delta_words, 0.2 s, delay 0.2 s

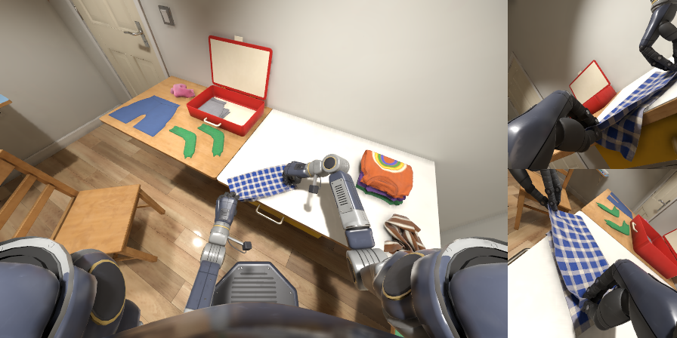R 152 652 391, -7 100 4, -86 -8 50, 0, tips 15 37 122, 22 49 125, 5 48 126, -12 47 122, -28 48 109. L -75 647 313, 13 64 75, -11 76 -63, 0, tips 17 -41 125, 22 -51 126, 6 -46 125, -12 -47 122, -28 -49 109. Base. Head 0 54. Camera 1431, 0 81 58, 100 0 0

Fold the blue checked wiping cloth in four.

R right 4 down 1 near 2 open 3t500493502i500514501m498517500r499518501l499521501 L left 1 tipaway 0 open 1t499508499i499488500m498478503r499479501l499480501 B500500500 E501500
